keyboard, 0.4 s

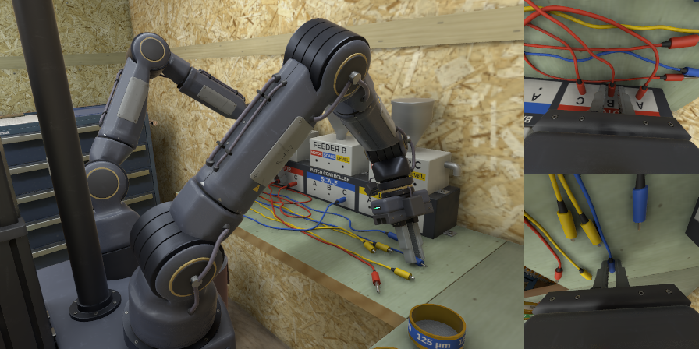R 278 384 659, 17 91 -38, 91 0 41, 12. L 37 362 1125, 34 90 26, -62 1 79, 22. Base. Camera 1180, -1 30 96, 100 5 0

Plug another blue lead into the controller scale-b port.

R> r10 w1 x11 L> a4 r5 s3
